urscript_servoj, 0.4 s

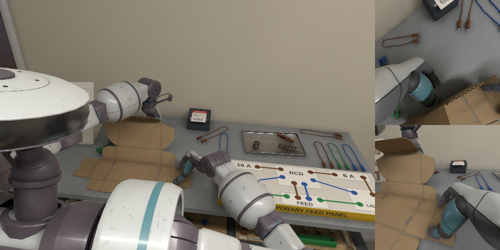R joints 50 47 -37 108 54 -49 49, 717 -151 881, 0 58 -81, 100 2 1, 47, tips 26 12 153, 23 103 155, 9 54 91. L joints 99 4 -70 38 70 -95 31, 856 -9 930, -68 0 -74, -74 0 68, 25, tips 21 -36 154, 30 -81 155, 6 -81 154. Torso joints 481. Base. Camera -223 -279 1711, 85 9 -53, 12 -99 3
servoj([0.8776, 0.8284, -0.6499, 1.8787, 0.9441, -0.8547, 0.8619]) # right
rq_move(155) # right
set_thumb([0.026, 0.012, 0.153]) # right
set_index([0.023, 0.103, 0.155]) # right
set_middle([0.009, 0.054, 0.091]) # right
servoj([1.7227, 0.0765, -1.2168, 0.6659, 1.2157, -1.6600, 0.5478]) # left
rq_move(202) # left
set_thumb([0.021, -0.036, 0.154]) # left
set_index([0.030, -0.081, 0.155]) # left
set_middle([0.006, -0.081, 0.154]) # left
set_torso([0.481])
set_base([0.000, 0.000, 0.0000])

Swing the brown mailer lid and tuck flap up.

servoj([0.8713, 0.8202, -0.6579, 1.8669, 0.9310, -0.8554, 0.8642]) # right
rq_move(152) # right
set_thumb([0.022, 0.011, 0.153]) # right
set_index([0.021, 0.105, 0.155]) # right
servoj([1.6511, 0.2313, -1.2391, 1.0395, 1.1953, -1.6436, 0.7503]) # left
rq_move(201) # left
set_index([0.029, -0.081, 0.155]) # left
set_base([0.000, 0.000, -0.0002])
